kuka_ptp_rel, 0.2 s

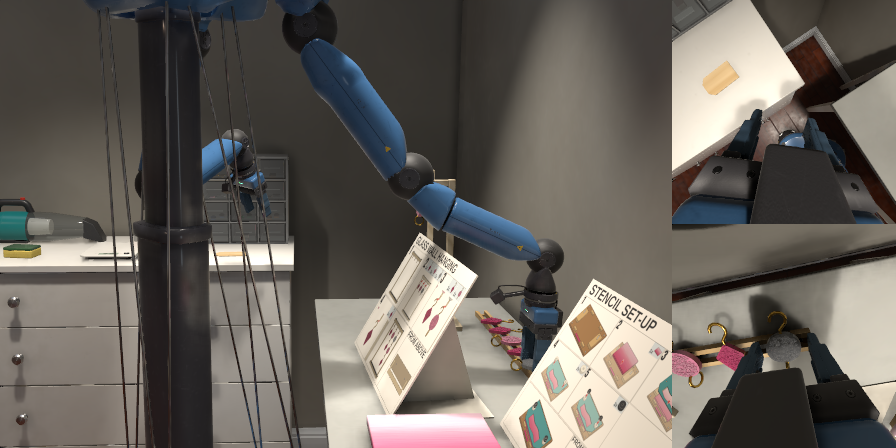R joints 54 29 38 -1 -70 -11, 359 -601 28, -4 3 -100, -68 -73 0, 65. L joints 15 -26 138 0 -84 -12, 357 290 254, 45 12 -88, 8 -99 -10, 61. Torso joints 825. Base. Camera -956 -1289 554, 71 68 -16, 69 -72 1

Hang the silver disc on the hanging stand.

R: PTP_REL {A1 0.00, A2 -0.03, A3 0.07, A4 0.00, A5 -0.03, A6 -0.01}
R: GRIP(42.6)
